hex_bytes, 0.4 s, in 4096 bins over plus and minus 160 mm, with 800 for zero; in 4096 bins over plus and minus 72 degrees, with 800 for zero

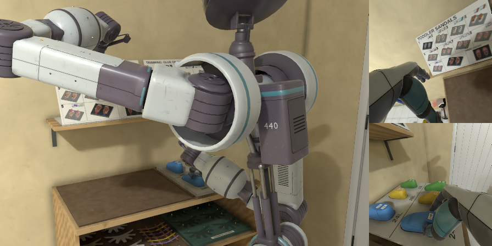R 67 625 1624, -27 81 52, 87 -3 50, 25, tips 24 26 153, 23 86 155, 9 56 79. L -348 168 1350, 0 100 0, 77 0 -64, 119, tips 22 14 152, 30 -130 154, 6 -130 154. Camera 688, 0 22 98, 100 0 0

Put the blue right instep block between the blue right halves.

7F2802814800800800C687EE70A8337E28F9837800800800801800800800800800000800800800800800800800800800
